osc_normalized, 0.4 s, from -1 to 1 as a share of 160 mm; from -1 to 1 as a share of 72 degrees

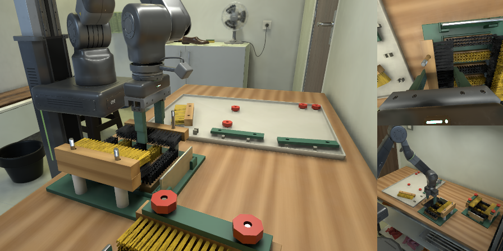R 440 -318 67, -1 0 -100, -9 -100 0, 64. Base. Camera 693 -799 301, -30 88 -38, 95 32 -1

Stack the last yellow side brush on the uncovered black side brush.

[-0.001, 0.001, 0.015, 0.000, 0.000, 0.000, -0.35, 0.000, 0.000, 0.000]
